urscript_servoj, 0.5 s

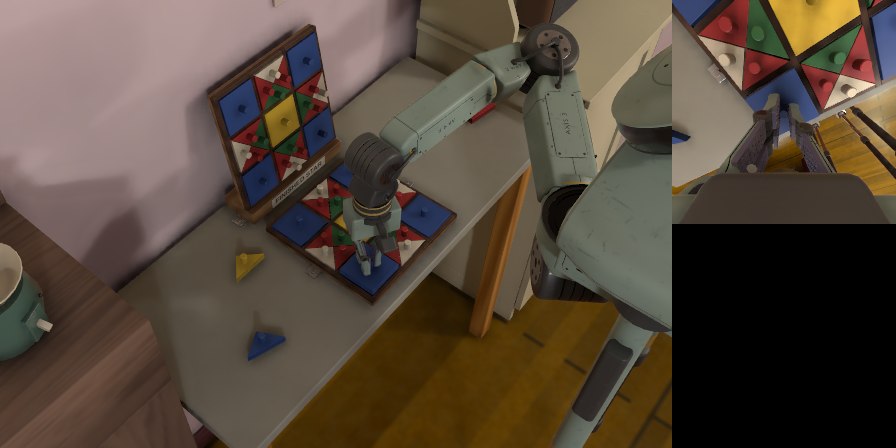R joints 55 106 -79 136 -72 86 -66, 536 91 55, 0 0 -100, -52 -85 0, 10. Torso joints 592. Base. Camera 56 736 1133, 41 -48 -77, -77 -64 -1
servoj([0.9550, 1.8483, -1.3816, 2.3744, -1.2479, 1.4975, -1.1558])
rq_move(233)
set_torso([0.592])
set_base([0.000, 0.000, 0.0000])

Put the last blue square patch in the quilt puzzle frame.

servoj([0.9520, 1.8407, -1.4081, 2.3812, -1.2726, 1.4838, -1.1436])
rq_move(255)
